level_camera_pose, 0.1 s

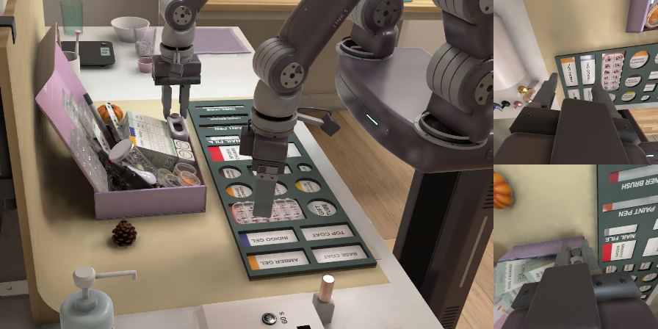R -103 597 1164, 0 100 -1, 96 0 27, 25. L 75 546 797, -1 100 0, 7 0 100, 68. Base. Camera 674, 5 52 85, 100 -9 0
R474649541500600499596500527025 L519637449499600500507500600068 B500500500

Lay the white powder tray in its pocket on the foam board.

R474649541500600499596501527024
